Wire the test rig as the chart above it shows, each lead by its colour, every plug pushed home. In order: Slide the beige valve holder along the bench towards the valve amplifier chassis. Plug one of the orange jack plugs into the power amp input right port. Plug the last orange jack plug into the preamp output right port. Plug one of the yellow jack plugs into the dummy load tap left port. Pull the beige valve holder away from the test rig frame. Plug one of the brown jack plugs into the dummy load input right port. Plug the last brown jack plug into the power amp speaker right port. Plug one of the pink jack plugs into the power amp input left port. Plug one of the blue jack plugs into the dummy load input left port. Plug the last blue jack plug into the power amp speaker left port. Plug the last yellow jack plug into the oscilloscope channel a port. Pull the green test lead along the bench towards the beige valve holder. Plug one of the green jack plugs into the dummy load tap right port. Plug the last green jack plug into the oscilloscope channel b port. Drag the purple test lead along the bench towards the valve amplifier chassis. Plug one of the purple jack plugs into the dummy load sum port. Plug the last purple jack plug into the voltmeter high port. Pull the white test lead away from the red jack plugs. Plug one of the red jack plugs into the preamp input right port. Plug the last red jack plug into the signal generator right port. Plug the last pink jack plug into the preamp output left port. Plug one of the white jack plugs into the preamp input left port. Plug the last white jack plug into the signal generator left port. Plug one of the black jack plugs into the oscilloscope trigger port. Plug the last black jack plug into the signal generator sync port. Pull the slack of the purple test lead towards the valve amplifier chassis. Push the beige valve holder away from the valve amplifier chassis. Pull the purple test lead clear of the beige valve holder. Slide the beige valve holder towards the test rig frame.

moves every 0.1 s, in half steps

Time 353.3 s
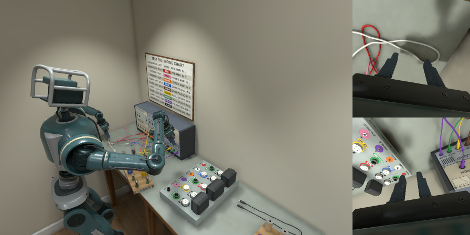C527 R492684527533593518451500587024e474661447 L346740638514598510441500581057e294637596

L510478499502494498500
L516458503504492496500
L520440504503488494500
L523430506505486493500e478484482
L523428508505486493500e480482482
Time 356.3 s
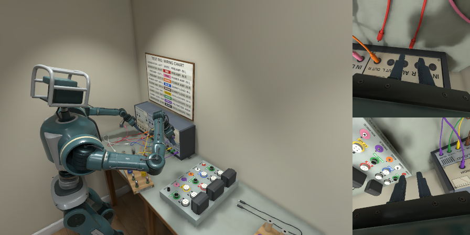C527 R492684527533593518451500587024e474661447 L410733657547585526452500588029e323663605

hold
L500500498
L500502500
L504514500500502500500
L508528501500506500500
L508540503500508500500e522514500
L510546503500508500500
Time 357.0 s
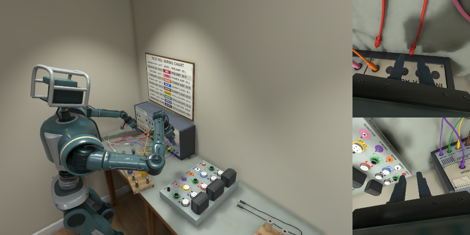C527 R492684527533593518451500587024e474661447 L412740658548585524456500590029e326666605

L506542501
L502534500
L500524500
L500516500
L500508500
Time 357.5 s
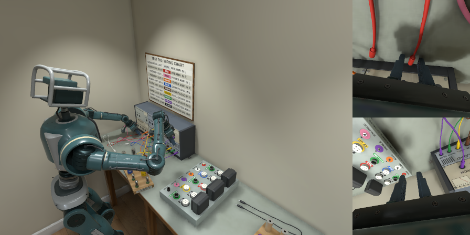C527 R492684527533593518451500587024e475661447 L412747658548585523457500590029e330670604

hold
hold
L500506500500500500471
hold
hold
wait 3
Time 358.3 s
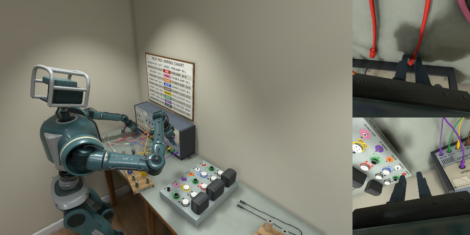C527 R492684527533593518451500587024e475661447 L413747658548584523457500590013e330670604

hold
hold
hold
hold
L494496501498496502500
L486484497498490502500
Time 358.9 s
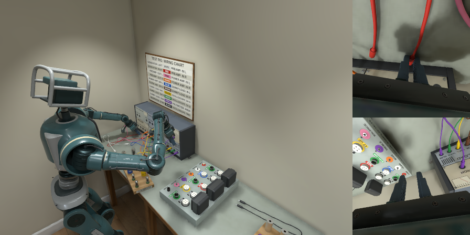C527 R492684527533593518451500587024e475661447 L412746658547585524455500589011e330670604

L477462494500482500500
L469444491500476500500
L465430489500476500500
L465426489498480500500
L473438494498484502500
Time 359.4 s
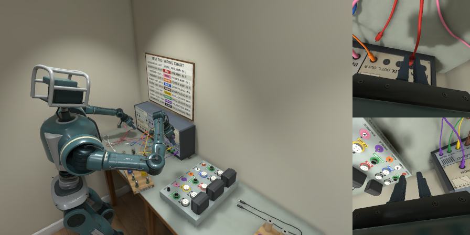C527 R492684527533593518451500587024e475661447 L403729655541585533438500578011e317659605

L484458501498488502500
L499490506
L509518513498498500500
L516532517
L517534514
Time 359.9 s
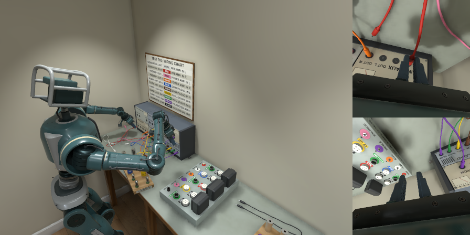C527 R492684527533593518451500587024e475661447 L404731658539586533435501576011e319660605

L513528511
L509518507
hold
L502502500
hold
hold
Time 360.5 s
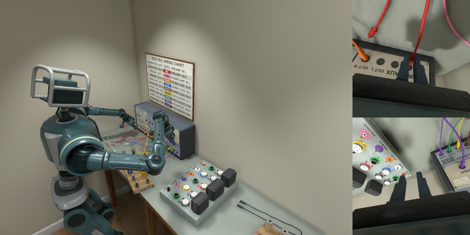C527 R492684527533593518451500587024e474661447 L406734659539586533435500576011e322663605

L502500504
L505502506
L509502509502502502500
L511502511
L515502513
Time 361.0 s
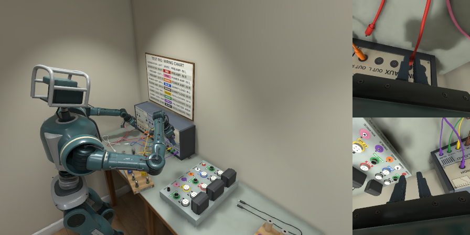C527 R492684527533593518451500587024e474661447 L408735661539586533436499577011e325664605

L517500512
L517500514
L522500518
L519502514
L515502513
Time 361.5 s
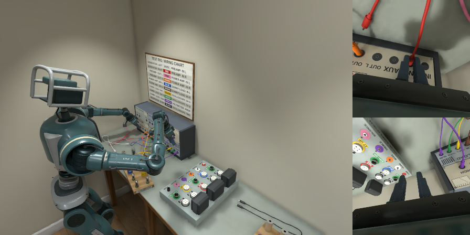C527 R492684527533593518451500587024e474661447 L411734665538586533436499576011e331666605

L513502509
hold
hold
L515502511
L517502514
L519502514
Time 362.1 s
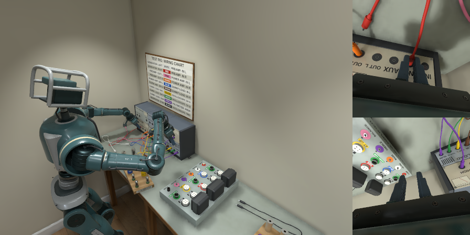C527 R492683527533593518451500587024e474661447 L411734665537587532436499577011e332666605

hold
hold
L509502507
L500500498
L500500498
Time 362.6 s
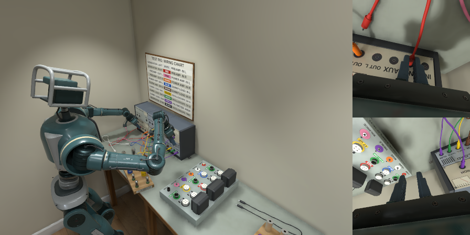C527 R493684527533593518451501587024e475661447 L411735665538586533436499576011e330666605

L502500498500500498514
L502500498500500498500
hold
hold
L496500500
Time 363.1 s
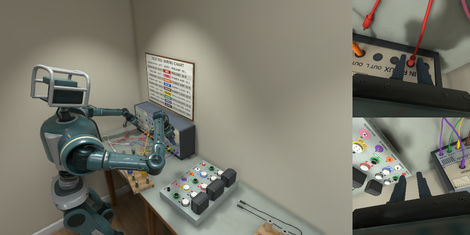C527 R492684527533593518451500587024e475661447 L411734664539586533435499576025e330666605

L494496497
L491488495500500502500
L487480489e480478504
L482472484498500502500
L476466482498500502500
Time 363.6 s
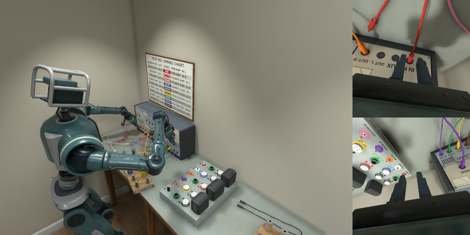C527 R492684527533593518451500587024e475661447 L407729661537587533435499576025e325662606

L474460480498502502500
L474452478
L474444476
L474436474
L476430476
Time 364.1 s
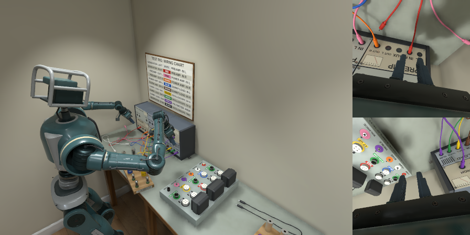C527 R492684527533593518451500587024e475661447 L400714655537587532436499577025e314653605

L480426484
L485428487
L491444491
L496464496
L498482498
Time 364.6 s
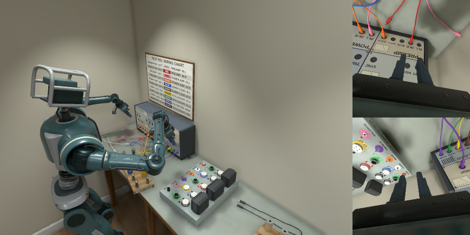C527 R492684527533593518451500587024e475661447 L397699653537587532436499577025e308647603

L500496500
hold
hold
L506506495500504500500
L511514493500510500500
L519526486502520500500
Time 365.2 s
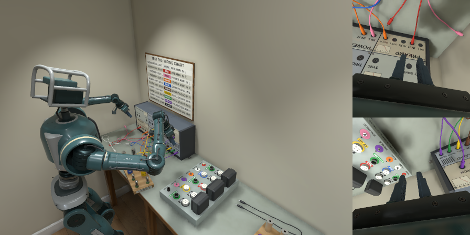C527 R492684527533593518451500587024e475661447 L398700652538587531439499579025e308648603

L524534482502528498503
L528538477500532498500
L530538477500532498500
L530540477502532498500
L530538477502532496500
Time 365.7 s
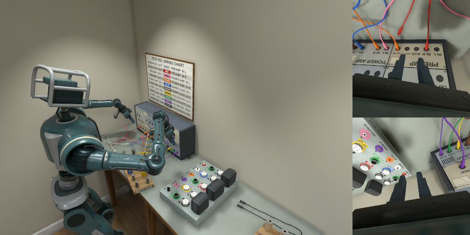C527 R492684527533593518451500587024e475661447 L406711646547586519464499593028e312652604

L530540475500534496500
L528540475500532498500
L524546480500528498500
L519552484500522498500
L511556491500512500500
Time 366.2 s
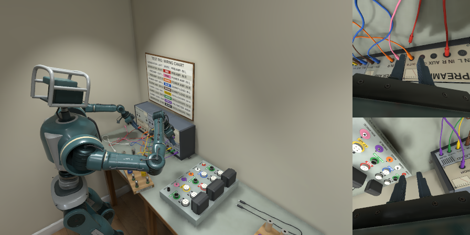C527 R492684527533593518451500587024e475661447 L413723640553585505491500600028e318658605

L504556498500504500500e516516501
L500546500500502500500
L500530500
L500516498
hold
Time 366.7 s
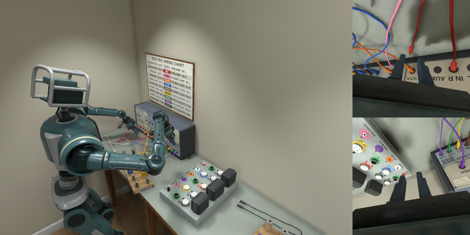C527 R492684527533593518451500587024e474661447 L413733639553585503494500600028e320662605

hold
L508506501
L516516503500498500500
L526528502500496500500
L532536501500494500500
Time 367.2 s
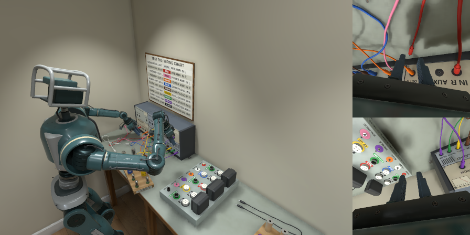C527 R492684527533593518451500587024e475661447 L417737639553585504492500600028e324665605

L528536501
L520532500500498500500
L508528499500498500500
L502524500
L500518502
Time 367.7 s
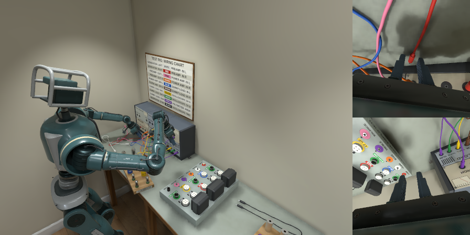C527 R492684527533593518451500587024e475661447 L421745639553585505490500599028e330670604

L500512502
L500506500
hold
hold
L500506498500500502472
hold
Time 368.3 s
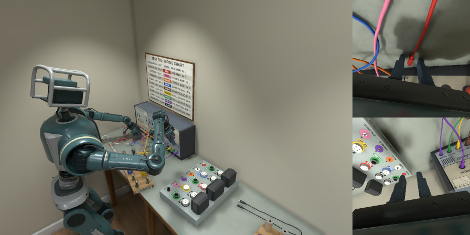C527 R492684527533593518451500587024e474661447 L421747640553585506490500599026e331671604

hold
hold
hold
hold
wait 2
L490494501
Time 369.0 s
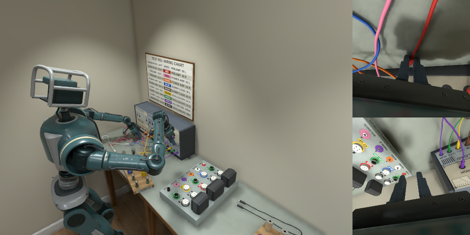C527 R492684527533593518451500587024e475661447 L421747639553585506490500599011e331671604

L478482500
L468460501500498498500
L458442504500494498500
L457430512500486500500
L462424520500478500500
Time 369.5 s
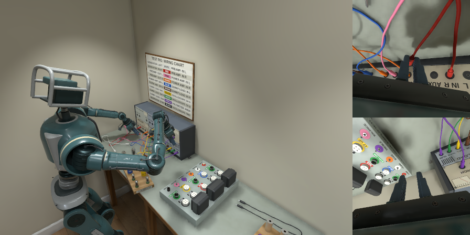C527 R492684527533593518451500587024e475661447 L412735641552585509484500599011e319662605

L468422527500472500500
L471420529500468500500
L475420528500468500500
L477418528498468500500
L478418526498466500500
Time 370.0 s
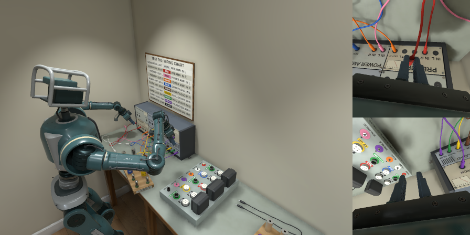C527 R492684527533593518451500587024e474661447 L404713649547585524456500590011e311652604

L478422524500466500500
L482436524500472500500
L492458523500478498500
L504490522500486500500
L512516519500492500500
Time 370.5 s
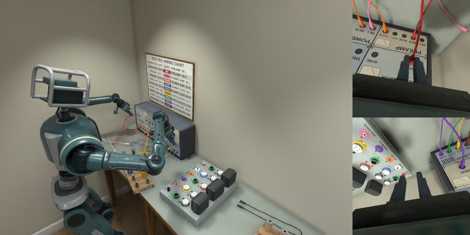C527 R492684527533593518451500587024e475661447 L401699655540585534436500576011e310649604

L518532518
L518536516e523512506
L513528511
L509516507
hold
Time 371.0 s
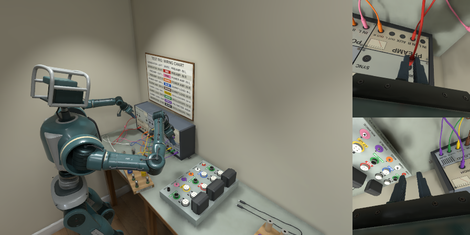C527 R492684527533593518451500587024e474661447 L405706659540585535435500576011e316653605

hold
L500502500
hold
L500500500
hold
L502500502
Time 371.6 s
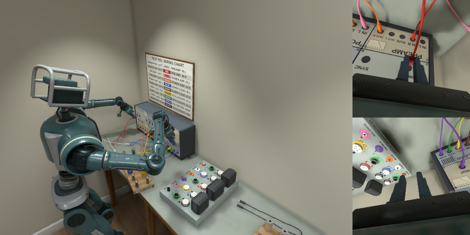C527 R492684527533593518451500587024e474661447 L405707659540585535435500576011e316653605

L504500504498502502500
L507500507
L511500511498502502500
L513502513
L515502515498500502500
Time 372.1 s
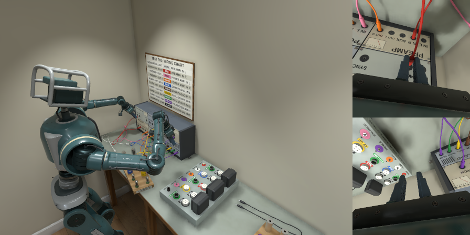C527 R492684527533593518451500587024e474661447 L407707661539586533436500577011e320654606

L517500514
L519500514
L519500514
L519500514
L517500514
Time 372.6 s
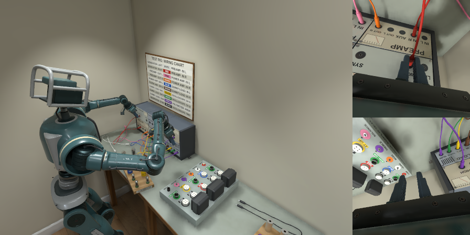C527 R492683527533593518451500587024e474661447 L410707664537587532436499576011e326656607

L517500512504500496500
hold
hold
hold
L515500511
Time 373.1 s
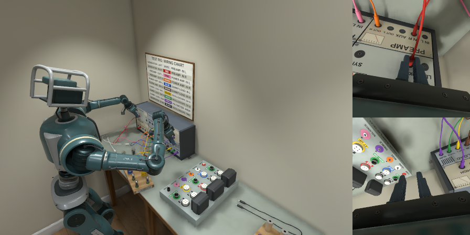C527 R492684527533593518451500587024e474661447 L411707665537587532436499576011e327656607

L517500512
hold
L519502514
hold
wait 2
L519500514
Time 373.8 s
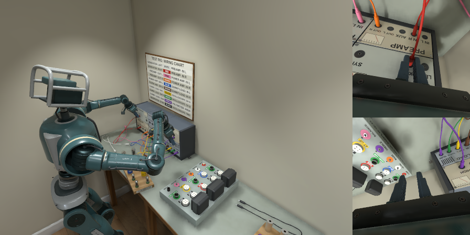C527 R492683527533593518451500587024e474661447 L411707665536588531436499577011e328657607

L522500516
hold
L522500516
hold
hold
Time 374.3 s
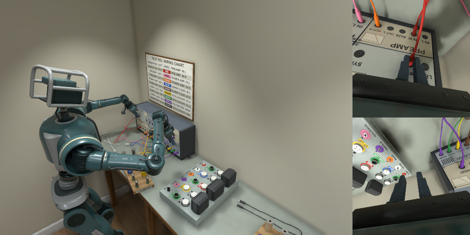C527 R492683527533593518451500587024e474661447 L411707665536588531436499577011e328657607

L511500505
L500500498
L500500496
L500500496502500498514
hold
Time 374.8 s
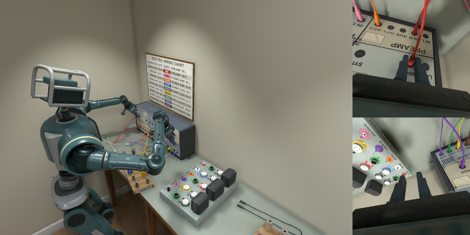C527 R492684527533593518451500587024e475661447 L411707664538586533436499576019e326656607

hold
hold
hold
L496494496
L491486493
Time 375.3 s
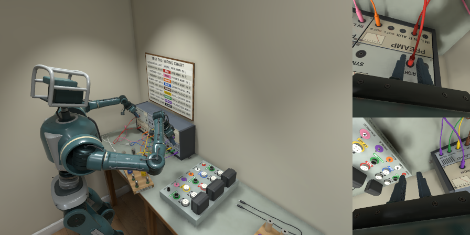C527 R492684527533593518451500587024e474661447 L410706664538586533435499576025e325656607

L483476488498500502500
L476468482496500504500
L474458476
L472450475498500502500
L469442473498500502500
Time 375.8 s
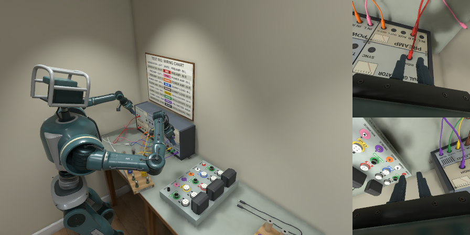C527 R492684527533593518451500587024e474661447 L403695658536588532435499576025e317651606

L469440473
L476452480
L485470487
L495486492
hold
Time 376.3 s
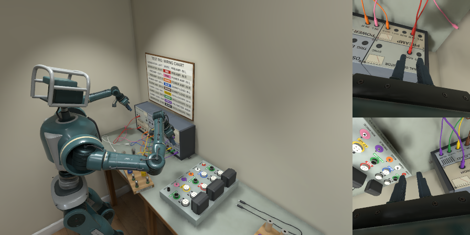C527 R492684527533593518451500587024e474661447 L399686654536588531435499576025e311647605

hold
hold
B502502498
B506506494
L500502502 B510510491
B509509492
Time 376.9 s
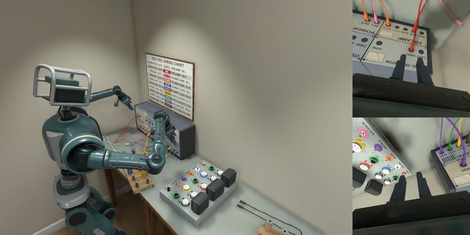C527 R494684529533593517452500588024e475661448 L403686657536588531437499578025e314647608

hold
hold
hold
hold
hold
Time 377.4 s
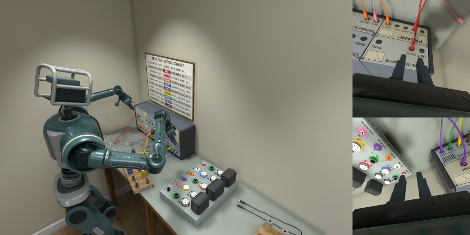C527 R494684529533593517453500588024e475661449 L404686658536588530437499578025e315647610

hold
hold
L496500504500494500500
L491500511500488500500
L484498520500480500500
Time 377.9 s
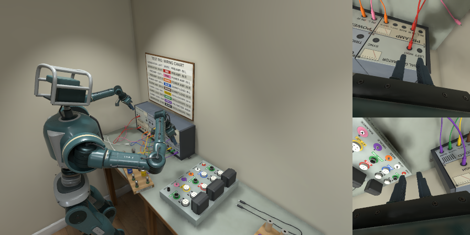C527 R494684529533593517453500588024e475661449 L402686659534588533432499574025e315647610

L476498526502472498500
L473498529502466498500
L471498531500464498500
L473498531500464498500
L473498531502464500500
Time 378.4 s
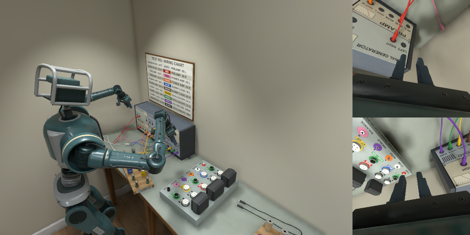C527 R494684529533593517453500588024e475661449 L395685668523587543412500548025e315647610

L471498531502464500500
L471498531502464500503
L471498529502464500500
L471498529502464500500
L471498529500466500500
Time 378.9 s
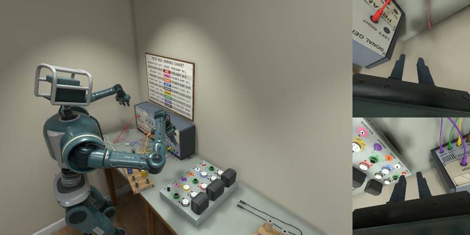C527 R494684529533593517453500588024e475661449 L386684676507586550401500515028e317648611

L470500527500466500500
L470500527502464500500
L469498529502464500500
L469498529502464500500
L470500527502464500500
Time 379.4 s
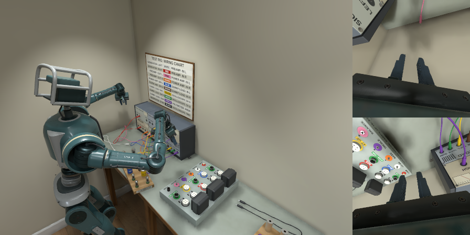C527 R494684529533593517453500588024e475661449 L378684684490586551402500481028e323649612

L470500525502464500500
L472502525502466500500
L478516520502474502500
L483534516500480502500
L491554509
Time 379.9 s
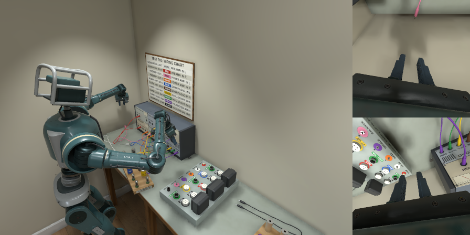C527 R494684529533593517453500588024e475661449 L372689690477585547410500456028e329651613

L496568504500496500500e498510498
L500576502
L500576500
L500578500
L500578500502500500500
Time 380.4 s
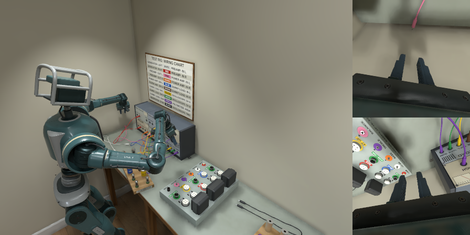C527 R494684529533593517453500588024e475661449 L372710690477585547410500456028e330656612

L500578500
L500576500
L502574500
L500568500
L500552500
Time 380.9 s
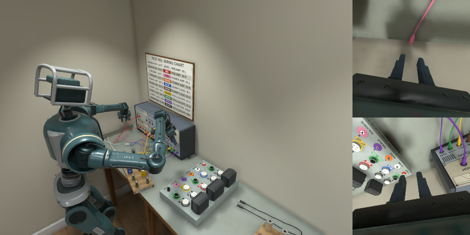C527 R494684529533593517453500588024e475661449 L372730690477585548410500456028e334664611

L500534500
L500514500
hold
hold
L500512504504502504500
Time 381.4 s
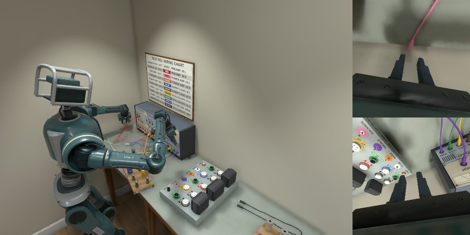C527 R494684529533593517453500588024e475661449 L372733690477584548410500456028e335666611

L501526508509506505500
L501538510511508505500
L501544510513508505500
L503540506
L500532504504502502500
